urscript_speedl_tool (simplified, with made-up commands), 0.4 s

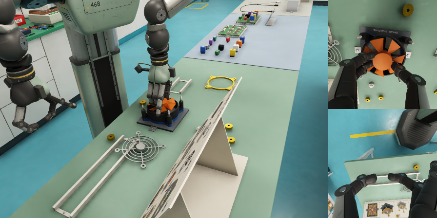R -370 410 592, 0 100 1, 48 0 88, 22, tips 0 -21 129, 23 102 129, 0 19 131, -23 101 131. L -41 496 827, 0 100 -1, 43 1 90, 38, tips 0 28 145, 23 -24 146, 0 -27 147, -23 -85 142. Base. Camera 573, -4 54 84, 100 8 0

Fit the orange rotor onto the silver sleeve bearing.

right: speedl(in_tool([0.000, 0.000, 0.000, 0.00, 0.00, 0.00]), a=5)
right: rq_move(210)
right: set_thumb([0.000, 0.000, 0.000])
right: set_index([0.000, 0.000, 0.000])
right: set_middle([0.000, 0.000, 0.000])
right: set_ring([0.000, 0.000, 0.000])
left: speedl(in_tool([-0.002, 0.003, 0.000, 0.00, 0.00, 0.00]), a=5)
left: rq_move(208)
left: set_thumb([0.000, 0.000, 0.000])
left: set_index([0.000, 0.000, 0.000])
left: set_middle([0.000, 0.000, 0.000])
left: set_ring([0.000, 0.000, 0.000])
set_base([0.000, 0.000, 0.000])
